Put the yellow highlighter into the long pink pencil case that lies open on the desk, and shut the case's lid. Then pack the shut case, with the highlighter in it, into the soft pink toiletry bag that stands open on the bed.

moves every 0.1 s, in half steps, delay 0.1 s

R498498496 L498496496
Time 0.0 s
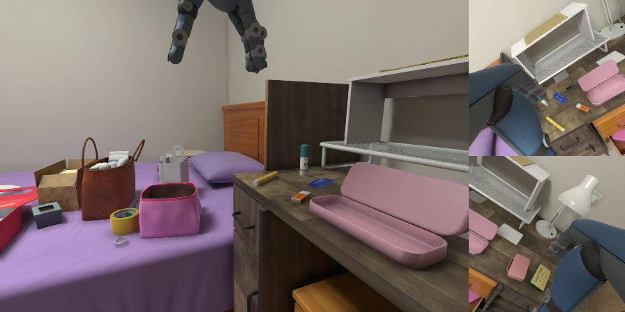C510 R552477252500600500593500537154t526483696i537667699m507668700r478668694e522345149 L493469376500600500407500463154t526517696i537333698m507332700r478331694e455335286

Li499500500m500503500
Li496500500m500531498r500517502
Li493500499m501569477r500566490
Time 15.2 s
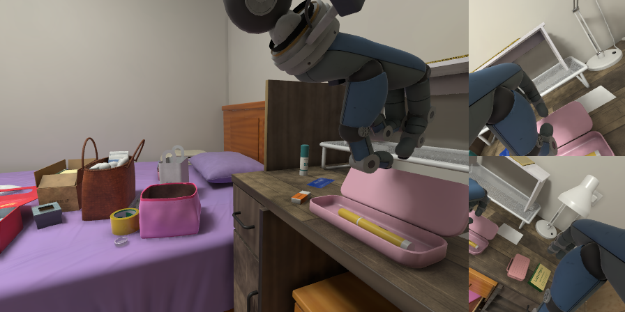C510 R552477252500600500593500537154t526483696i537667699m507668700r478668694e522345149 L563518338532594512413534465005t529447676i532403679m511430620r482435606e496374270

Lt500543523i497448521m496455568r497483560
Lt499553515i505443511m496416569r495426583
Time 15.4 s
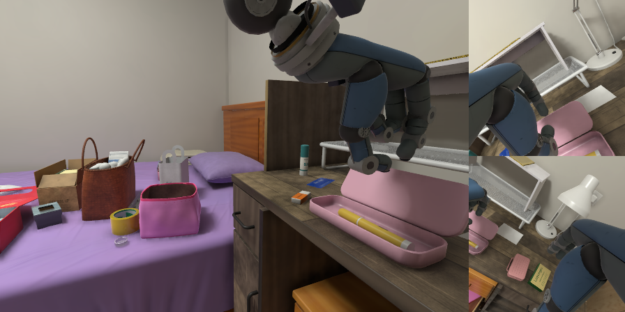C510 R552477252500600500593500537154t526483696i537667699m507668700r478668694e522345149 L563518338532594512412534465017t529454683i531393688m510430630r482437612e496374270

Lt499547502i507465501m498422541r495400563
Lt498528497m500448512r500427527
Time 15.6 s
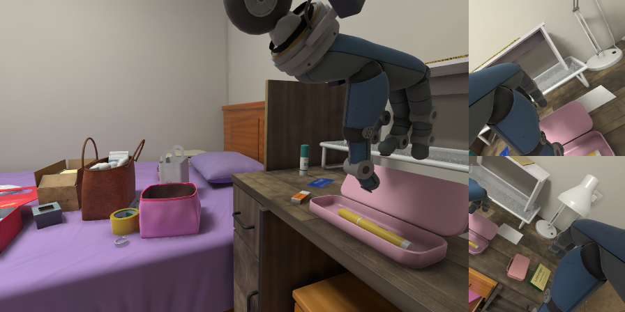C510 R552477252500600500593500537154t526483696i537667699m507668700r478668694e522345149 L563518338532594512412534465093t529489700i530351701m507389688r479418670e496375270

Li503493499m501476501r502469501
Lt499505499r501484497
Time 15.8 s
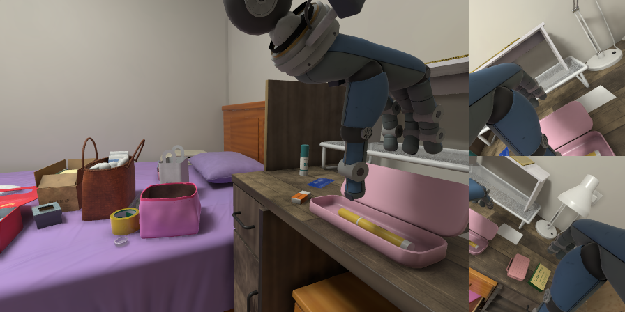C510 R552477252500600500593500537154t526483696i537667699m507668700r478668694e522345149 L563518338532594512412534465146t528513697i536338700m507344700r477347696e496375270

hold
hold
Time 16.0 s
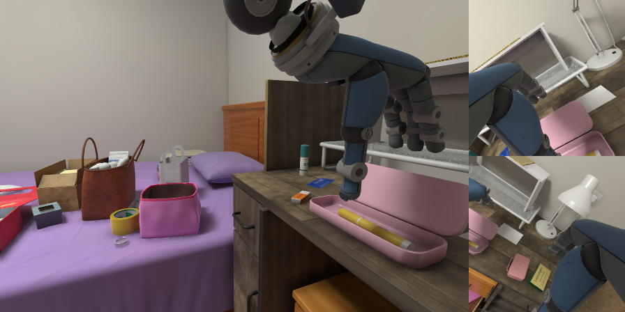C510 R552477252500600500593500537154t526483696i537667699m507668700r478668694e522345149 L563518338532594512412534465154t527516697i537334699m507335700r478343696e496374270

hold
L497524498
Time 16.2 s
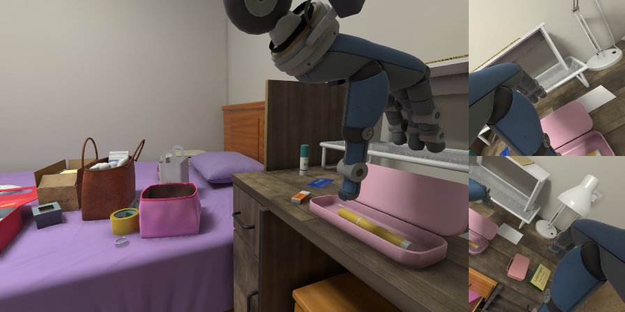C510 R552477252500600500593500537154t526483696i537667699m507668700r478668694e522345149 L563518338532594512412534465154t527518696i537334699m507332700r478332694e496374270

L495554496
L492576497
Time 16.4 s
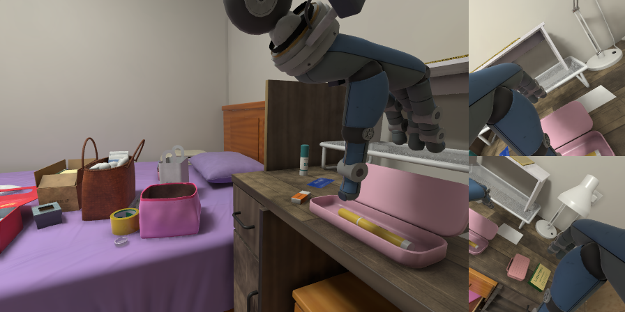C510 R552477252500600500593500537154t526483696i537667699m507668700r478668694e522345149 L563518338532594512413534465154t527518696i537334699m507332700r478331693e496375271

L497570498501500498500
L497544498
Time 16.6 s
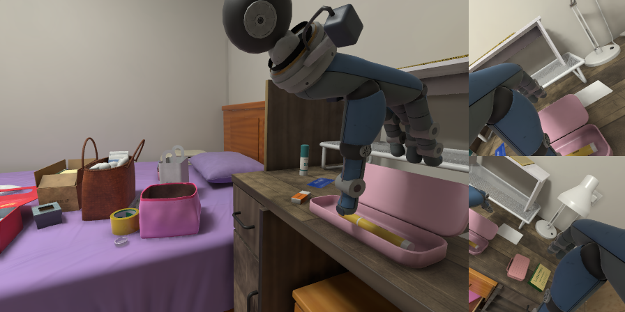C510 R552477252500600500593500537154t526483696i537667699m507668700r478668694e522345149 L563526338531594512412534465154t527518696i537334699m507332700r478331693e498381272

L498518496
hold
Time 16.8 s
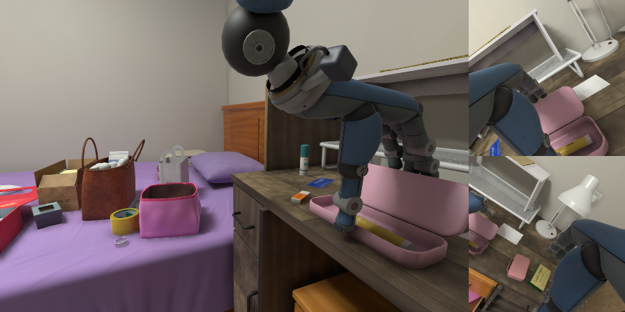C510 R553477252500600500593500537154t526483696i537667699m507668700r478668694e522345149 L562531338532594512412534466154t527518696i537334699m507332700r478331693e500386274

hold
hold
